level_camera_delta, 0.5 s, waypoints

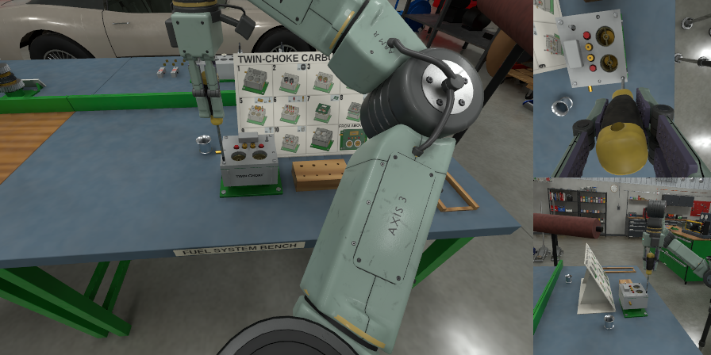R -102 209 414, 0 100 0, -4 0 -100, 30. Base. Head 13 45. Camera 1333, 0 70 71, 100 0 0

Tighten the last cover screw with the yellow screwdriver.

R501506500499572500493 B500500500
